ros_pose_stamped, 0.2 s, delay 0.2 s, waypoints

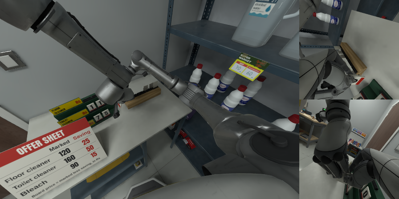R 596 -3 207, -23 25 -94, -23 92 30, 0, tips 17 41 134, 18 62 135, 7 48 68, -12 47 60. L 570 -9 202, 52 37 -77, -31 92 23, 0, tips 17 -41 134, 18 -57 136, 7 -47 70, -11 -45 62. Base. Camera 132 -27 657, 64 -22 -73, -32 -95 0
right_pose: {position: {x: 0.5962, y: -0.0033, z: 0.2074}, orientation: {x: 0.134, y: -0.976, z: -0.142, w: 0.099}}
right_gripper: {position: 0.0000}
right_thumb: {thumb_x: 0.0171, thumb_y: 0.0415, thumb_z: 0.1339}
right_index: {index_x: 0.0183, index_y: 0.0622, index_z: 0.1353}
right_middle: {middle_x: 0.0073, middle_y: 0.0483, middle_z: 0.0676}
right_ring: {ring_x: -0.0116, ring_y: 0.0468, ring_z: 0.0601}
left_pose: {position: {x: 0.5703, y: -0.0090, z: 0.2018}, orientation: {x: -0.114, y: 0.934, z: 0.161, w: 0.299}}
left_gripper: {position: 0.0000}
left_thumb: {thumb_x: 0.0170, thumb_y: -0.0412, thumb_z: 0.1340}
left_index: {index_x: 0.0184, index_y: -0.0567, index_z: 0.1357}
left_middle: {middle_x: 0.0072, middle_y: -0.0470, middle_z: 0.0705}
left_ring: {ring_x: -0.0106, ring_y: -0.0449, ring_z: 0.0617}
base: {forward: 0.0000, left: 0.0000, turn_left: 0.000}

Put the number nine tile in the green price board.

right_pose: {position: {x: 0.6276, y: -0.0351, z: 0.2174}, orientation: {x: 0.082, y: -0.981, z: -0.142, w: 0.100}}
right_gripper: {position: 0.0139}
right_thumb: {thumb_x: 0.0148, thumb_y: 0.0287, thumb_z: 0.1339}
right_index: {index_x: 0.0159, index_y: 0.0756, index_z: 0.1347}
right_middle: {middle_x: 0.0073, middle_y: 0.0473, middle_z: 0.0757}
right_ring: {ring_x: -0.0115, ring_y: 0.0458, ring_z: 0.0651}
left_pose: {position: {x: 0.5752, y: 0.0052, z: 0.1918}, orientation: {x: -0.114, y: 0.934, z: 0.162, w: 0.299}}
left_thumb: {thumb_x: 0.0210, thumb_y: -0.0703, thumb_z: 0.1211}
left_index: {index_x: 0.0240, index_y: -0.0275, index_z: 0.1202}
left_middle: {middle_x: 0.0072, middle_y: -0.0480, middle_z: 0.0685}
left_ring: {ring_x: -0.0106, ring_y: -0.0471, ring_z: 0.0603}
